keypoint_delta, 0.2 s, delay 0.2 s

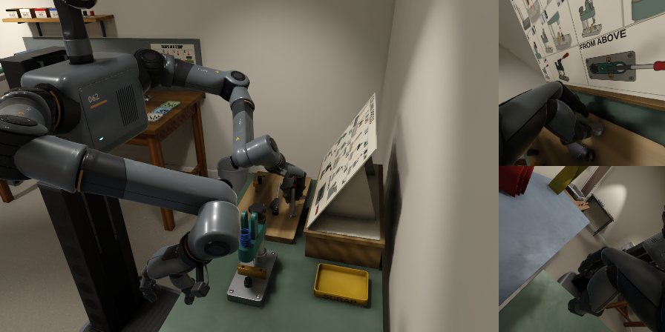R -180 571 511, -4 99 14, -97 -7 22, 56, tips 17 10 123, 27 83 125, 6 83 125, -13 40 67. L 113 649 962, 0 100 0, -80 0 -60, 14, tips 17 -25 124, 24 -56 125, 6 -54 125, -13 -40 66. Base. Camera 742, -2 48 87, 100 4 0

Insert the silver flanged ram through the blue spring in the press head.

R503495504487499502509499501t500505500i500495500m500495500r500500500 L500493500509499507488499491t502475493i499514495m500509495r500500496
